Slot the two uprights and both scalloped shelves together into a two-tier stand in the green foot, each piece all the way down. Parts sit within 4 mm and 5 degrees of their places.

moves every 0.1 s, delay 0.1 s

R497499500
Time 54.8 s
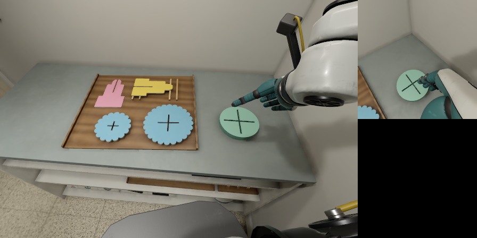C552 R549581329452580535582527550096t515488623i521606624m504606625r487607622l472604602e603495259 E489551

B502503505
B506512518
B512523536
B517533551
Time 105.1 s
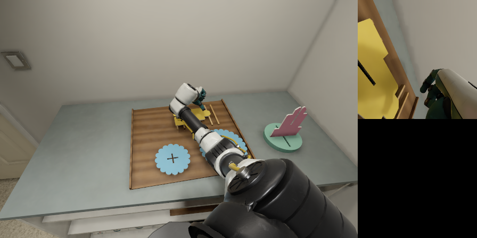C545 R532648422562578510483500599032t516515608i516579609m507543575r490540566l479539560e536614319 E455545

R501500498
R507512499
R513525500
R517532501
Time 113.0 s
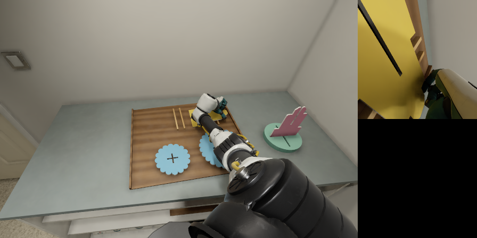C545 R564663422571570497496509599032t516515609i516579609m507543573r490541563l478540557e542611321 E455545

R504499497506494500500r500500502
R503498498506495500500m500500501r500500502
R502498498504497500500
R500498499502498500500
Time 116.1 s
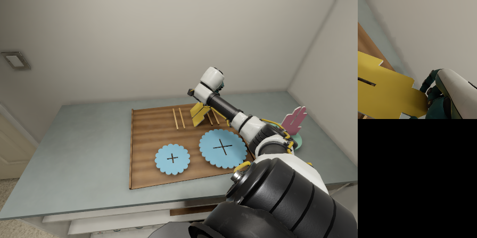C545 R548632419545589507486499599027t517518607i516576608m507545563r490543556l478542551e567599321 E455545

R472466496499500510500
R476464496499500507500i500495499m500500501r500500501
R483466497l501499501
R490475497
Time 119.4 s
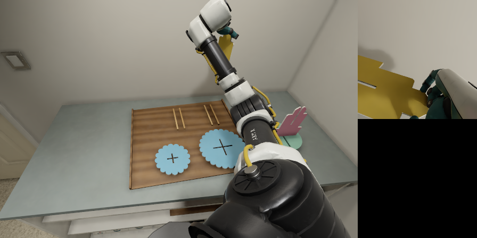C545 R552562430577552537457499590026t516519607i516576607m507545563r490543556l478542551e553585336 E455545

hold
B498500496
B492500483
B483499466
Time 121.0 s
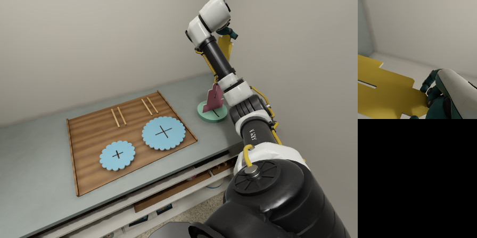C545 R552563430577552538456499590026t516519607i516576607m507545563r490543556l478542551e552585336 E455545

hold
hold
hold
hold
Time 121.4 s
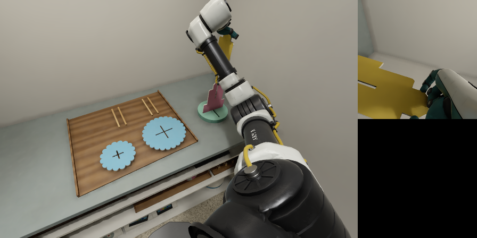C545 R552562430577552537457499590026t516519607i516576607m507545563r490543556l478542551e553585336 E455545

R497509500502501498500
R496518501503502497500
R496519500502501497500t503517495
R499510499
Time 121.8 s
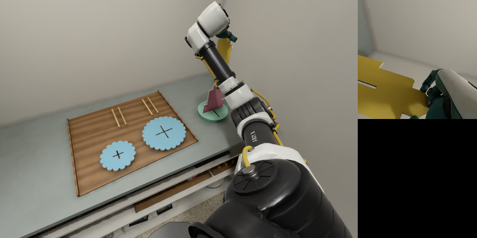C545 R552566431579549537458498591026t516519607i516576607m507545563r490543556l478542551e553587335 E455545

R500503498
hold
R499498498
hold
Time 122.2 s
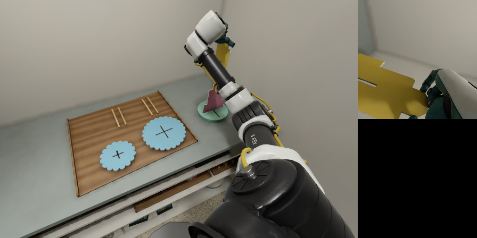C545 R551570431579548538458498591026t517519607i516576607m507545563r490543556l478542551e554589333 E455545

hold
R500498498499500499500
R501497498497500498500
hold
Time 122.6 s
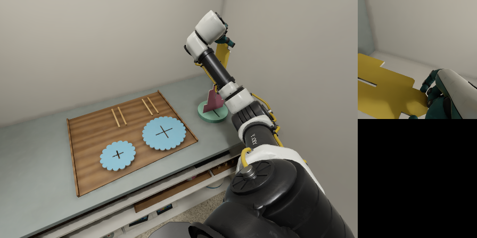C545 R551570431579548538458499591026t518519607i516576607m507545563r490543556l478542551e554589333 E455545

hold
R499498498
Rt500517495i503482494
hold
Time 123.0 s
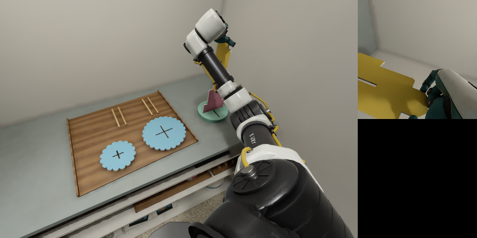C545 R552569431580548536458502591026t518519607i516576607m507545563r490543556l478542551e553589334 E455545

hold
R500498498
hold
hold
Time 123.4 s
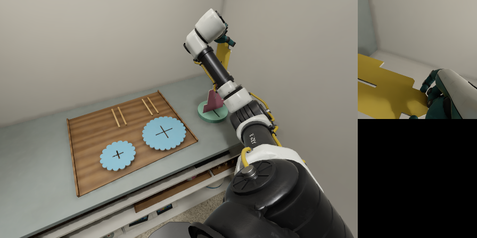C545 R552569430580548536458501591026t517519607i516576607m507545563r490543556l478542551e553589334 E455545

R500498498
hold
hold
R500498498501500499500
R499499499502500499500
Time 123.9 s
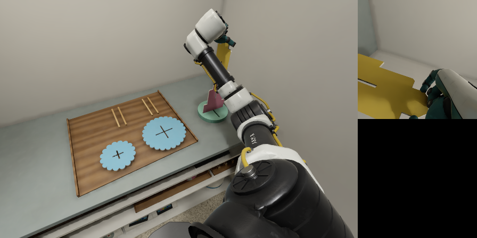C545 R552569430580547537458501591026t517519607i516576607m507545563r490543556l478542551e553589334 E455545

R499501499
R500502499501500500500
R500503498
R500505498
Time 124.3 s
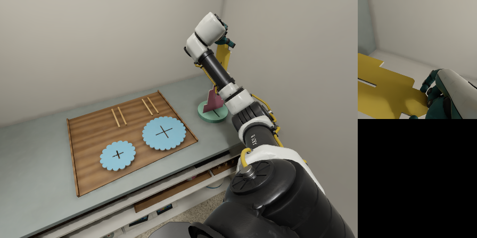C545 R552571431580546537458500591026t517519607i516576607m507545563r490543556l478542551e554589333 E455545

R499509498
R499513499
R499523499
R500532498
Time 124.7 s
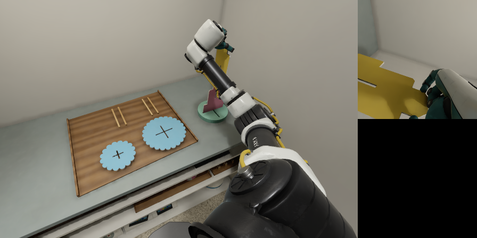C545 R552576431580546538458500591026t517519607i516576607m507545563r490543556l478542551e556591332 E455545

R500537497501500500500
R501536496
R501529496
R500519497501499501500
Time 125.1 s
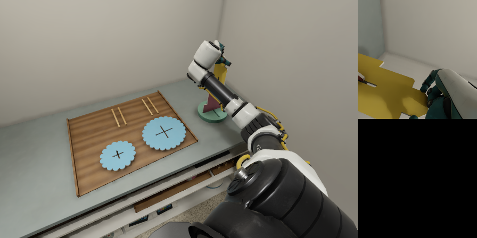C545 R552591430581546538458499591026t517519607i516576607m507545563r490543556l478542551e561595327 E455545

R500511498
R500507498
R500506498
R499506498
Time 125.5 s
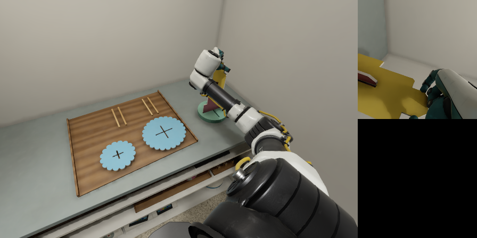C545 R552597430580546539457498590026t517519607i516576607m507545563r490543556l478542551e564596325 E455545

R499504498
hold
hold
hold
R500506498501500500500
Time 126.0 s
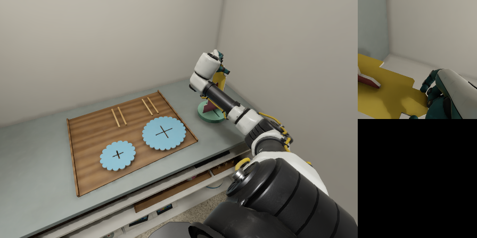C545 R552599429580546539457498590026t517519607i516576607m507545563r490543556l478542551e564597324 E455545

R501517497
R501528497501501500500
R500530498
R499528499
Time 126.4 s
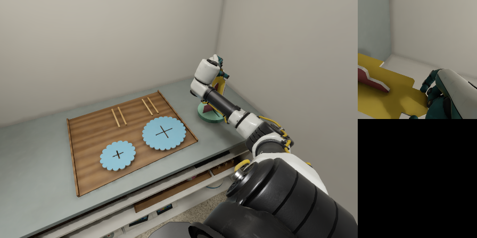C545 R553605429580546539458497591026t517519607i516576607m507545563r490543556l478542551e564600322 E455545

R499521499
R499514499
R499507499
hold
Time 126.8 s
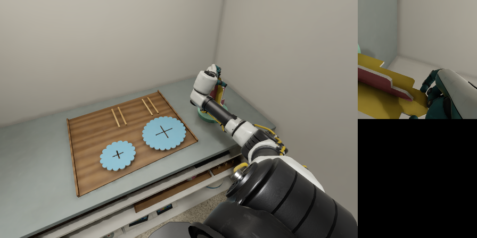C545 R552616429580546539458497591026t517519607i516576607m507545563r490543556l478542551e562604319 E455545

hold
hold
R499500499
R499501499500499500500
R499501498500498500500
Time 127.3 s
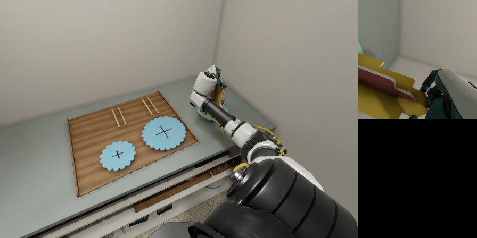C545 R552617429580546539458497591026t517519607i516576607m507545563r490543556l478542551e561605319 E455545

R500499498500498500500
Rt500517495
R500499499500502500500
R499499499500504500500
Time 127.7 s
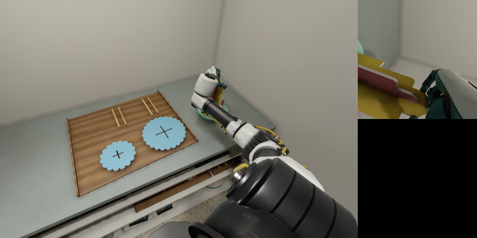C545 R552617429579546540456497590026t517519607i516576607m507545563r490543556l478542551e563605319 E455545

R499499499500505500500
R499498499500501500500
R500498498500497500500
R501498498500494500500
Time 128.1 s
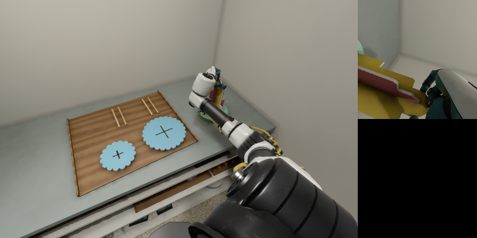C545 R552618429581546537460497592026t516519607i516576607m507545563r490543556l478542551e560606319 E455545

R500499498500494500500
R500498499500498500500
R499498499500504500500
R499499499500507500500
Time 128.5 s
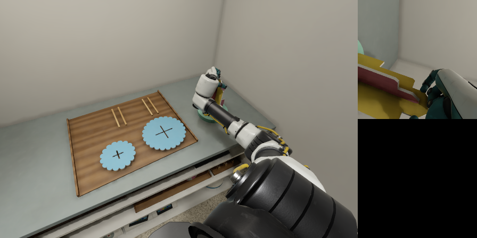C545 R552618429578546542454496589026t516519607i516576607m507545563r490543556l478542551e564604319 E455545

R498499499500507500500
R499498499500502500500
R500498499500496499500
R501499498500493499500
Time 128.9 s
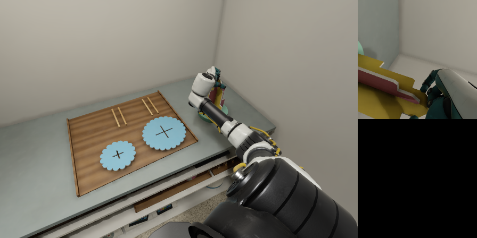C545 R552618429581546536461496592026t516519607i516576607m507545563r490543556l478542551e559606319 E455545

R500499498500494500500
R500499498500500501500
R499499499500505500500
R498500499500503500500
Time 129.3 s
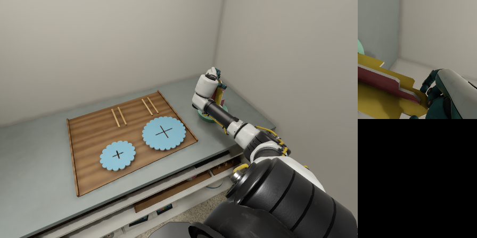C545 R552618429579546541456496590026t516519607i516576607m507545563r490543556l478542551e563605319 E455545

R498500499500498500500
R500501498
R501500498500500500500
hold
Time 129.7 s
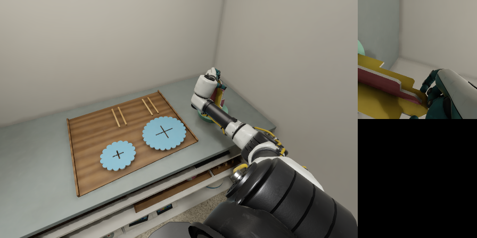C545 R552619429579546540457496590026t516519607i516576607m507545563r490543556l478542551e562605318 E455545

R499498499
hold
hold
R499501501498501499500
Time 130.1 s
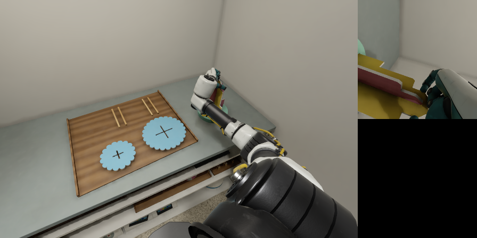C545 R552619429579546540457496590026t516519607i516576607m507545563r490543556l478542551e561606318 E455545

R498505503497501498500
R496505503
R497502502499500499500
hold
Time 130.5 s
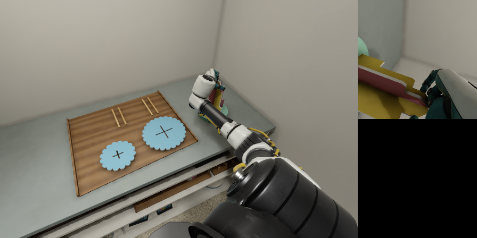C545 R552621430581546538458499591026t516519607i516576607m507545563r490543556l478542551e557607319 E455545

R500499499
hold
hold
Rt500513496i502486496
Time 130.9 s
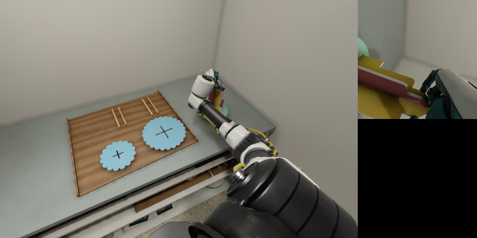C545 R551622431581546537458500591026t516519607i516576607m507545563r490543556l478542551e556607320 E455545

Rt500505499i501495499
Rt499499500i500501500
Rt499497501i499503501
Rt500497501
Rt500498501i500501501
hold
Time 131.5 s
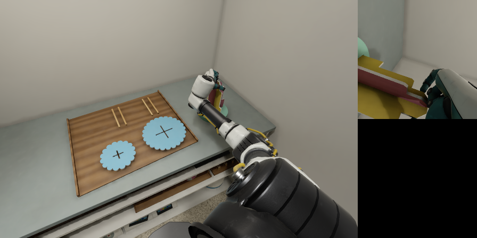C545 R552622431581546537458500591031t515516608i516579609m507545563r490543556l478542551e556607320 E455545

hold
R499497498
R496494497
R490489494m500500502r500499501l500499501
R481480490t500499500m500499505r500498504l500500503
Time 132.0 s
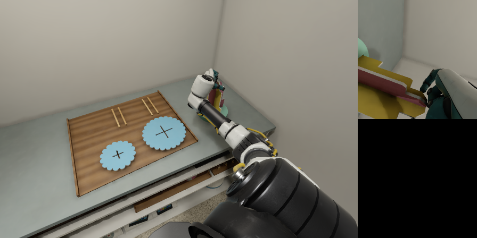C545 R551621430581546537458500591031t516516608i516579609m507545563r490543556l478542551e556607319 E455545

R475475487m500500506l501498505
R481481491m500500506r500498504l501499503
Rm500500506r500499505l501498504
R499497499m500499505l501499504
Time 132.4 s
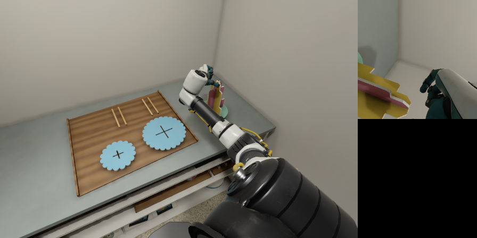C545 R543614427581546538458500591032t516515608i516579609m507544570r490540561l478540555e553609320 E455545

Rr500501503l501499503
Rr500500501l500500501
R500498498t501498503i500503505m499500504
Rt501491511i502511513m499502521
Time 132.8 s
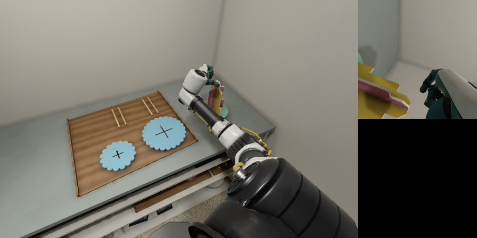C545 R543614427581546537458500591032t516515608i516580609m506543574r490540565l479539559e552609320 E455545

Rt501483515i502520515m498522542r500500501
Rt499479511i504521508m500555544l500500501
Rt499484504i506510502m501553527
Rt499491499i506504499m502536508
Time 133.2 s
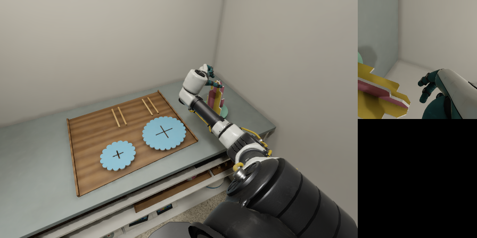C545 R543614427581546537458500591083t516494624i519603624m505580624r490540566l478539559e552609320 E455545

Rt499496499i504502500m501517500
hold
hold
hold
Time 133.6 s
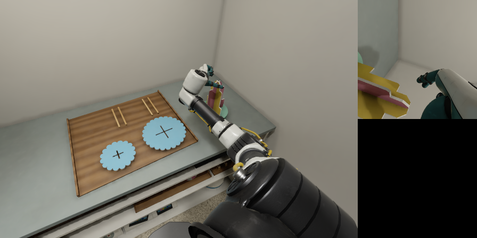C545 R543614427581546537458500591096t515488623i524606624m506606626r490540566l478539560e552609320 E455545

R496496497498496497500t500505502i500495502m500494500
R492493496495492495500t500512501i500488501m500488500
R488491494493489493500t500512501i500489501m500488500
R485490493493487491500t500511501i500490500m500488500
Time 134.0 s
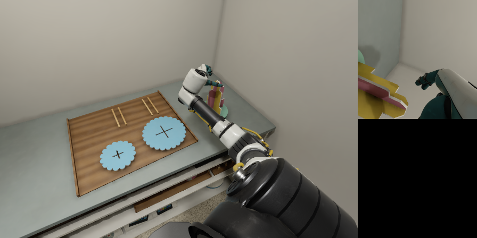C545 R541612426580544541452506587087t515494624i524596626m506597625r490540566l478539560e553608320 E455545

R485491491492486490500t500506499i500490500m500488500
R485492490492485490500t500505499i500490500m500488500
R485493490492485491500t500508500i500490500m500488500
R485494489492485491500t500510500i500491500m500495500
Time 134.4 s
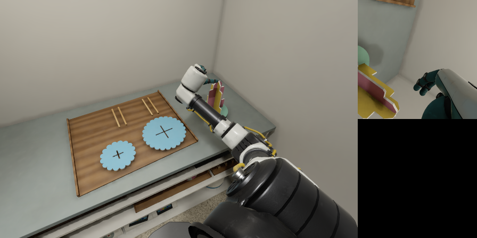C545 R535609423576538553437523574063t515505625i524584626m506582626r490540566l478539560e556608320 E455545

R485495489492485491500t500509500i500496500m500496500
R485498488492485491500t500503500m500499500
R485499487492486491500t501504499i499494499m500494499l501500499
R486500486492486491500t500503500i500498500m500499500l501500500
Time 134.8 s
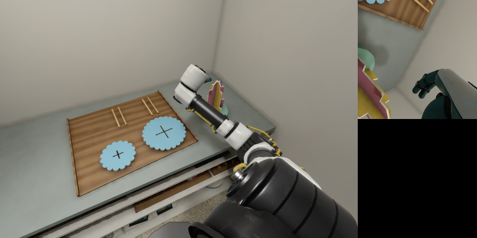C545 R528608419568535565427540555049t515514625i524578626m506577626r490540566l478539560e559607319 E455545

R487502485491486491500t500508499i500495499m500496499l500500499
R487503484491485490500t500502500i500501500m500502500l500500501
R488504484492485490500
R488505484492485491500t500498500
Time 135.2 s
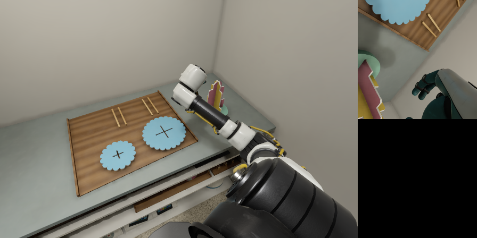C545 R522610414558534574424556534040t515519624i524574625m506575625r490540566l479539560e561606318 E455545

R489506484491486491500
R489506483491486491500
R490507482492485491500
R490508482492485491500
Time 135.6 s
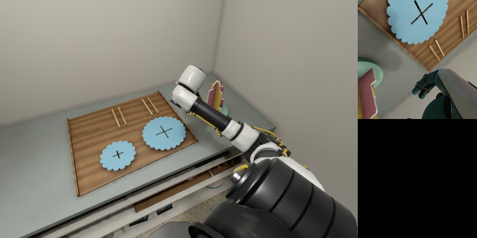C545 R518613407546536581428569511043t515518624i523576625m506576625r490540566l479539560e564605318 E455545

R491509482492485491500
R492510482492486491500
R493510482492485491500
R493511481491485491500
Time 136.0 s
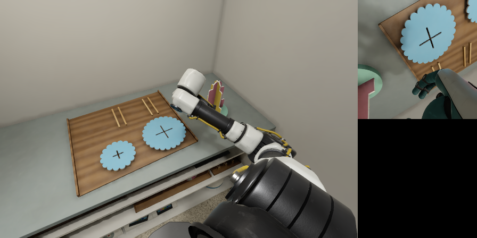C545 R514618400533540585438578488043t515518624i523576625m506576625r490540566l479539560e566604317 E455545

R493511481492485491500
R494512481492485491500
R495512481492485491500
R496512482492485492500
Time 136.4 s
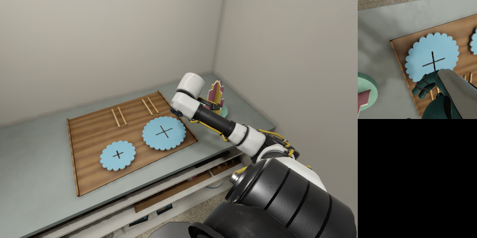C545 R511623393520546586454582466043t515518624i523576625m506576625r490540566l479539560e568605315 E455545

R496513481492484492500
R497512481492484492500
R497513481492484492500
R497513482493484492500
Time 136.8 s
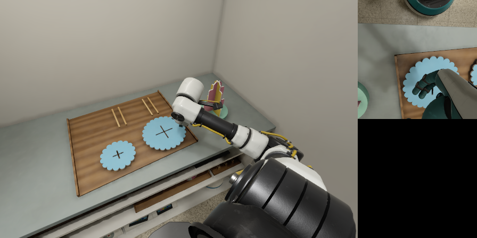C545 R510629385506555584474582449043t515518624i523576625m506576625r490540566l479539560e570604314 E455545

R498514482493484493500
R499514481492484493500
R500514482492484493500
R499515482492483494500
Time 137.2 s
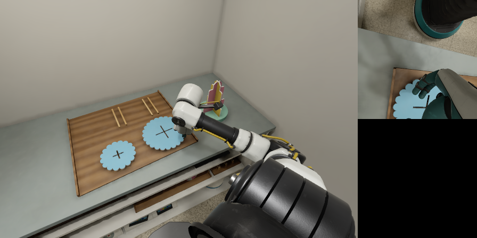C545 R509636377493563577496577437043t515518624i523576625m506576625r490540566l479539560e571605312 E455545

R500515481492483494500
R500514482493484495500
R500512485494486496500
R500510488495489497500
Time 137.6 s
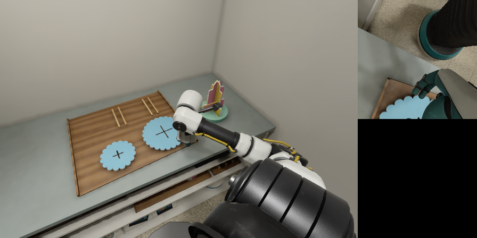C545 R509643369481572567517570431043t515518624i523576625m506576625r490540566l479539560e572607310 E455545

R499505493497494498500
R499501497
hold
hold
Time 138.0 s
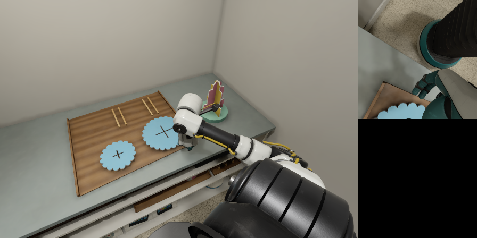C545 R509645367478574563524567430043t515518624i523576625m506576625r490540566l479539560e572608308 E455545

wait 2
R498499500
hold
R498499500
hold
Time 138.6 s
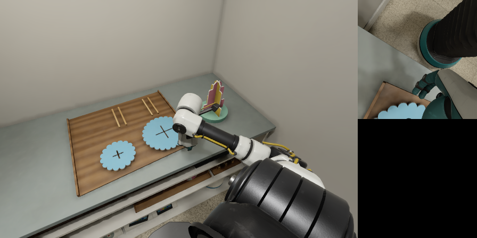C545 R509645367478574563524567430043t515518624i523576625m506576625r490540566l479539560e572608308 E455545

hold
hold
B496500505
B487498519
B475496537
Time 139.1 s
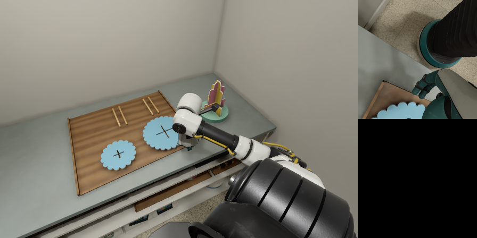C546 R509646367478575563524567430043t515518624i523576625m506576625r490540566l479539560e572609307 E455545

R502497497500500500500 B467494549
B465494551
B471496542
R498500501 B484498524
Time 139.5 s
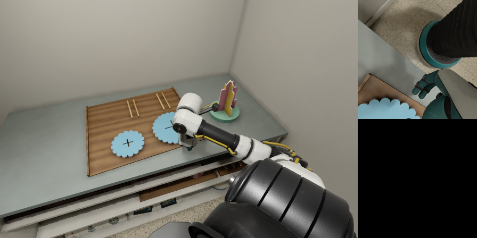C545 R509645367478574563524567430043t515518624i523576625m506576625r490540566l479539560e571608309 E455545

hold
hold
hold
hold
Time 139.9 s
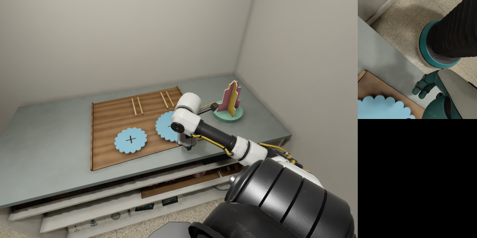C545 R508646367478575563524566429043t515518624i523576625m506576625r490540566l479539560e570610308 E455545

hold
hold
hold
hold
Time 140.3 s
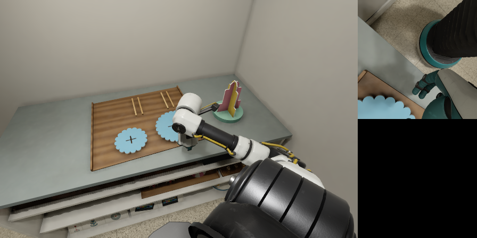C545 R509645367478575563524567430043t515518624i523576625m506576625r490540566l479539560e571609308 E455545

hold
R497509506
R496519512499500499500
R495525514498500499500
